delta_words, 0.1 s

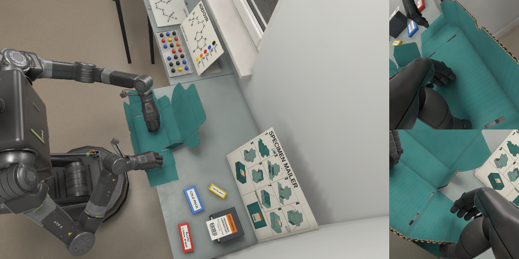R -90 1143 358, 16 98 7, 91 -18 37, 55, tips 14 11 124, 21 81 125, 4 81 125, -12 82 122, -27 84 109. L -117 1184 579, 1 100 0, -30 1 95, 76, tips 15 0 124, 21 -91 125, 4 -91 125, -13 -93 122, -27 -91 108. Base. Camera 1200, 9 90 42, 99 -10 0

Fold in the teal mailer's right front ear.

R right 16 up 10 away 32 cw 4 close 1t501501500i500500500m500500500r500500500l500500500 L left 3 down 13 away 1 tipleft 1 close 1t500498501i501500500m500498501r500500500l499497499 B500500500
